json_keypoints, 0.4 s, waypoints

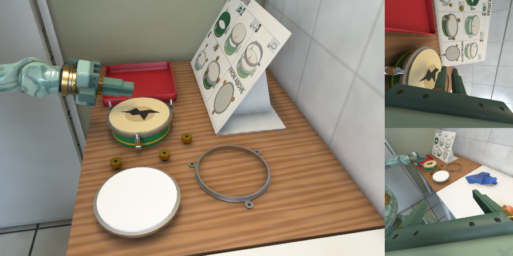R 361 -187 276, 35 81 -47, 94 -33 11, 110. L 399 511 111, 94 22 -27, 32 -24 92, 14. Base. Camera 570 -143 504, -1 79 -62, 100 2 0
{"right": {"points": [319.1, -284.1, 332.5, 299.8, -164.9, 269.0, 421.5, -208.4, 283.3]}, "left": {"points": [286.5, 484.9, 143.2, 404.5, 507.0, 126.6, 393.7, 515.3, 95.5]}, "base": [0.0, 0.0, 0.000]}

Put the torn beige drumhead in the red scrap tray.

{"right": {"points": [319.1, -284.0, 332.3, 299.9, -164.8, 268.8, 421.5, -208.4, 283.1]}, "left": {"points": [204.7, 424.6, 108.8, 321.9, 455.4, 112.0, 318.1, 454.6, 78.3]}, "base": [0.1, -0.1, 0.000]}
